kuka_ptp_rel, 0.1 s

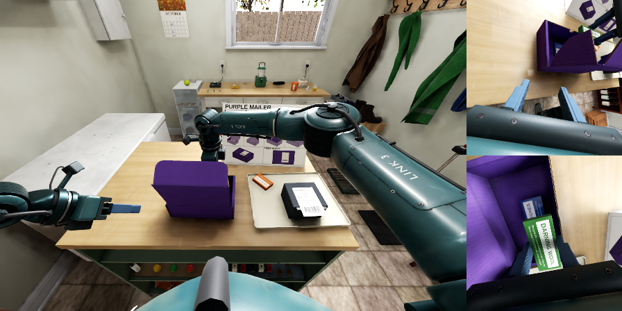R joints 94 1 -106 61 -79 78 -24, 531 26 124, 0 -1 -100, 99 -13 0, 43. L joints 77 91 -89 132 -91 41 22, 382 258 158, 41 -48 -77, -35 -87 36, 55. Torso joints 479. Base. Camera 115 -8 538, 78 -7 -63, -9 -100 0

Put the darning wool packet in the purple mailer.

R: PTP_REL {A1 -0.03, A2 -0.21, A3 0.07, A4 -0.08, A5 -0.06, A6 -0.14, A7 0.14}
R: GRIP(32.8)
L: PTP_REL {A1 0.03, A2 -0.11, A3 0.04, A4 0.08, A5 -0.20, A6 0.09, A7 0.29}
